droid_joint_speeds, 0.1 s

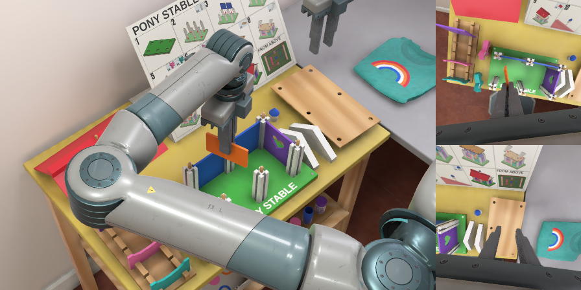R joints 90 52 -83 103 -89 97 -121, 598 -313 914, 0 0 -100, -13 -99 0, 37. L joints 99 31 -90 116 99 -91 -80, 519 103 941, 0 0 -100, 27 -96 0, 4. Torso joints 618. Base. Camera -26 666 1908, 45 -44 -78, -70 -71 0

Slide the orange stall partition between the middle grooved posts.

[0.00, 0.00, 0.00, 0.00, 0.00, 0.00, 0.00, 0.71, -0.05, -0.36, 0.03, -0.24, -0.03, -0.04, -0.56, 1.00, 0.000, 0.000, 0.000, 0.00]
